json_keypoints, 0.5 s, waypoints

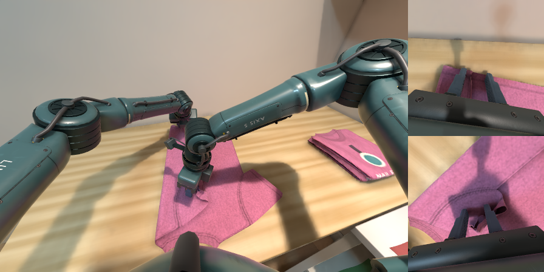R 368 5 804, 6 13 -99, 91 -43 0, 33. L 701 31 808, 56 2 -83, -1 -100 -3, 40. Base. Camera 115 -8 1204, 78 -7 -63, -9 -100 0
{"right": {"points": [361.0, -10.1, 923.2, 343.9, 16.2, 804.4, 392.0, -6.4, 804.3]}, "left": {"points": [633.6, 27.9, 906.6, 701.1, 0.9, 806.6, 701.6, 60.4, 808.6]}, "base": [0.0, 0.0, 0.000]}

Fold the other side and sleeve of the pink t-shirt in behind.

{"right": {"points": [370.4, -111.7, 933.8, 353.3, -85.4, 814.9, 401.4, -108.1, 814.9]}, "left": {"points": [630.5, -17.5, 915.5, 698.2, -49.5, 817.0, 698.6, 10.6, 816.1]}, "base": [-0.2, 0.0, 0.000]}
